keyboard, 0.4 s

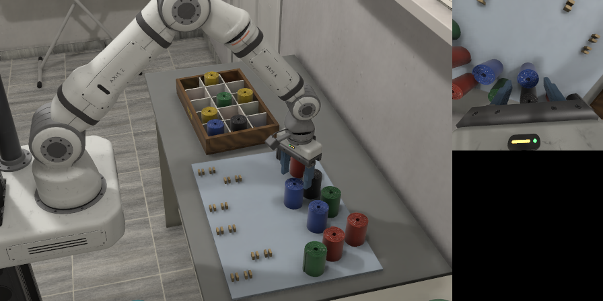R 167 923 1114, 0 100 0, -65 0 76, 67. Base. Camera 1804, -1 60 80, 100 1 0

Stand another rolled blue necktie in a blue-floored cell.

> a2 f17 w2
